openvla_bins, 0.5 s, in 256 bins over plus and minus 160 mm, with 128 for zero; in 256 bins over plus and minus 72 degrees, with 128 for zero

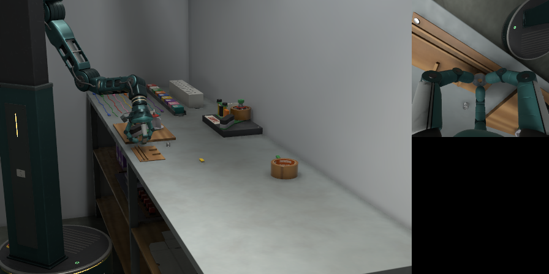R -261 25 2473, 0 96 27, -35 -25 90, 23, tips 0 -22 136, 17 10 137, -16 9 137. Base. Camera 1526, 0 -96 -27

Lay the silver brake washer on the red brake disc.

137 69 216 128 109 122 14 128 128 128 126 127 127 130 127 127 128 128 128
